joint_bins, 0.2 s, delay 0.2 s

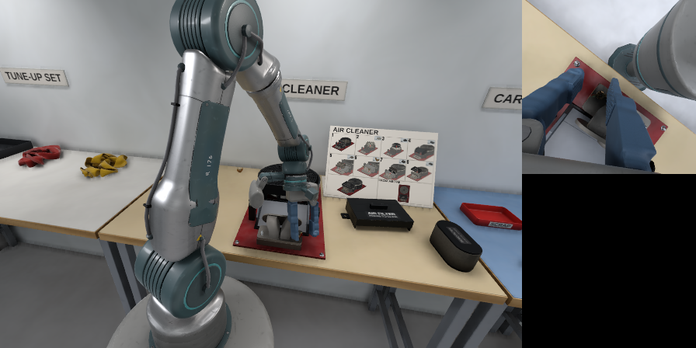R joints 54 12 129 -20 56 -35, 165 -309 69, -37 4 -93, 10 99 0, 40. Torso joints 108. Base. Camera -322 -42 536, 85 -27 -45, -29 -96 2

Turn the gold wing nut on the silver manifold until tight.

133 117 127 129 138 119 131 128 128 128 128
